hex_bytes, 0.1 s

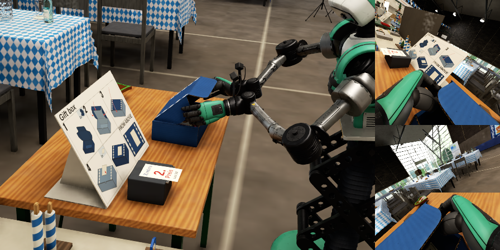R 100 679 1875, -91 41 -10, -16 -11 98, 0, tips 16 41 124, 20 58 127, 4 53 125, -12 51 121, -27 50 109. L 48 678 1654, -76 41 50, 59 11 80, 0, tips 18 -37 124, 25 -52 126, 5 -49 124, -12 -50 120, -27 -49 109. Base. Camera 811, 3 40 91, 100 -8 0

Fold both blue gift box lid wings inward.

8008008007FC80C7FBFFF800800800800800800800800800800800800800800800800800800800800800FFF800800800800800800800800800800800800800800800800800800
